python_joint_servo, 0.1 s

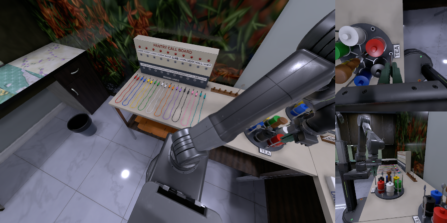R joints 54 39 84 0 56 36, 306 -452 148, 0 -1 -100, -100 0 0, 5. Torso joints 469. Base. Camera -103 24 699, 53 21 -82, 37 -93 0
arm.servo_j([0.942, 0.689, 1.467, -0.008, 0.979, 0.630])
arm.gripper.move(0.005)
torso.move(0.469)
base.move(0.000, 0.000, 0.000)

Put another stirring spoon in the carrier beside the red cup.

arm.servo_j([0.942, 0.710, 1.487, -0.007, 0.928, 0.626])
arm.gripper.move(0.000)
